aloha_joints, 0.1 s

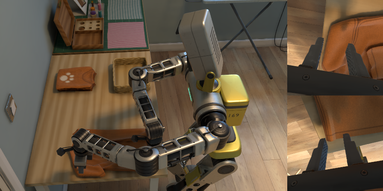R joints 89 -15 -96 89 -90 83 107, 281 160 66, -1 1 -100, -6 -100 -1, 30. L joints 94 25 -105 62 -84 74 33, 599 178 75, 13 -1 -99, -5 -100 0, 42. Torso joints 378. Base. Camera 381 918 1271, -5 -69 -72, -100 7 0
[1.646, 0.433, -1.835, 1.077, -1.470, 1.284, 0.582, 0.38, 1.561, -0.269, -1.682, 1.546, -1.574, 1.455, 1.871, 0.27, 0.378, 0.000, 0.000, 0.000]

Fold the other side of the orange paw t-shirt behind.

[1.633, 0.432, -1.837, 1.070, -1.475, 1.273, 0.574, 0.35, 1.551, -0.288, -1.693, 1.527, -1.581, 1.447, 1.874, 0.27, 0.378, 0.000, 0.000, 0.000]
